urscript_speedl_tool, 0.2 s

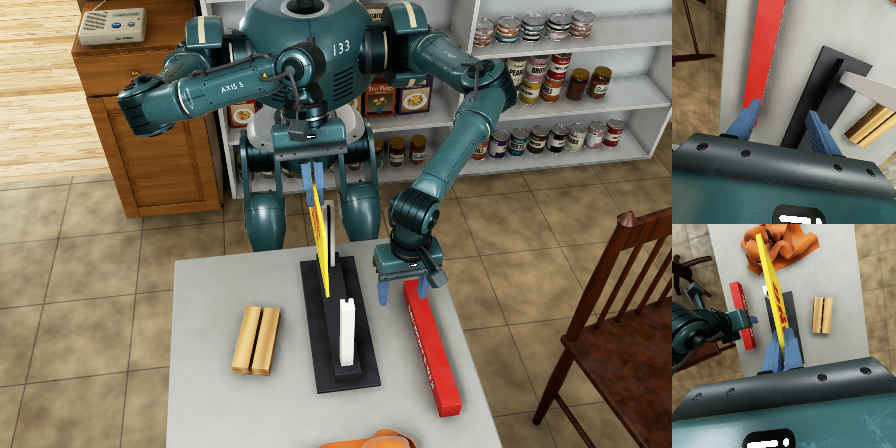R -35 690 727, 8 92 -39, -99 2 -16, 4. L 120 908 701, -3 100 -2, -97 -3 -23, 64. Base. Camera 1045, 0 72 70, 100 0 0

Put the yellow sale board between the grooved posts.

speedl(in_tool([-0.009, -0.132, -0.001, -0.12, -0.06, 0.04]), a=5) # right
rq_move(254) # right
speedl(in_tool([0.230, -0.106, 0.088, 0.01, 0.55, 0.06]), a=5) # left
rq_move(107) # left
set_base([0.000, 0.000, 0.00])
